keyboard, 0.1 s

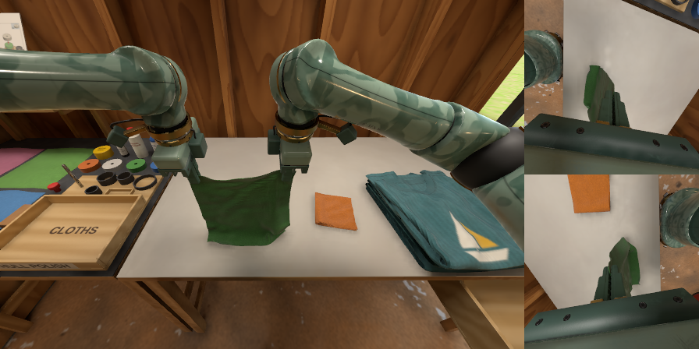R 54 267 316, -1 98 21, 0 21 -98, 2. L -151 272 314, 0 98 21, 0 -21 98, 2. Base. Head 0 40. Camera 1312, 0 65 76, 100 0 0

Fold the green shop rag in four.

R> f5 w7 L> f5 w7 x2
